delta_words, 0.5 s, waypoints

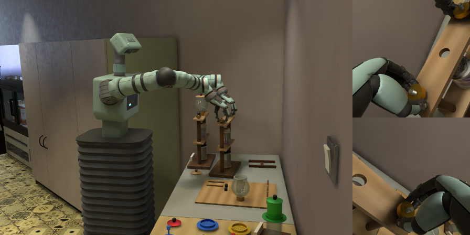R 224 393 1871, 0 100 -1, 90 -1 -43, 23, tips 11 21 104, 17 57 106, 3 56 105. L 281 394 2030, -1 100 0, -76 0 65, 24, tips 14 -20 104, 18 -56 105, 4 -56 105. Base. Camera 697, -1 20 98, 100 3 0

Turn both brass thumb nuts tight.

R up 1 away 2 ccw 35 open 8t500496500i500503500m500504500 L right 1 away 4 ccw 35 open 3t500501500i500498500m500499500 B500500500
